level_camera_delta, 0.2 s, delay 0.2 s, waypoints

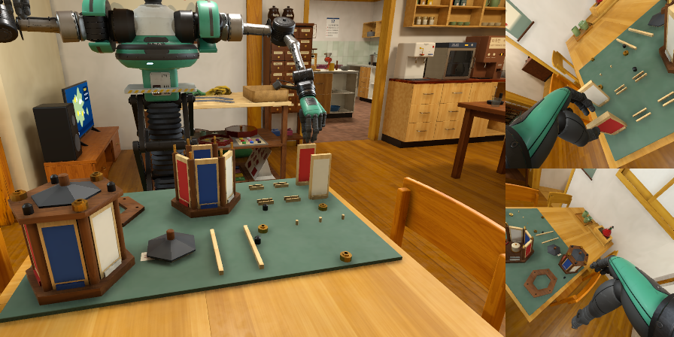R -579 -90 918, 1 100 0, 55 -1 -83, 96, tips 15 -12 123, 21 106 124, 4 106 125, -13 107 122, -28 104 102. L 188 283 1105, 1 100 0, -22 1 98, 31, tips 15 -24 125, 24 -70 126, 6 -70 125, -10 -40 66, -21 -39 60. Base. Camera 468, 0 34 94, 100 0 0

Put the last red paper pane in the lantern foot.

R500500500500501500500 L498523500500500500501t500500500i500500500m500500500r500500500l500500500 B500500500
